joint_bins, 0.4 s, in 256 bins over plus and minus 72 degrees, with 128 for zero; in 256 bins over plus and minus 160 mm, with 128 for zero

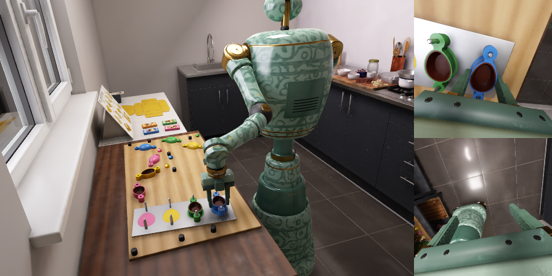R joints 22 10 -3 99 118 163 111, 434 -279 104, 0 0 -100, 0 -100 0, 110. L joints -49 -7 104 72 84 -104 87, -375 467 48, -1 -1 -100, -11 -99 1, 52. Torso joints 452. Base. Camera -1219 704 695, 89 -22 -40, -27 -96 -6

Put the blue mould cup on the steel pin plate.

128 128 128 128 128 128 128 255 129 128 128 126 126 131 126 110 128 128 128 128
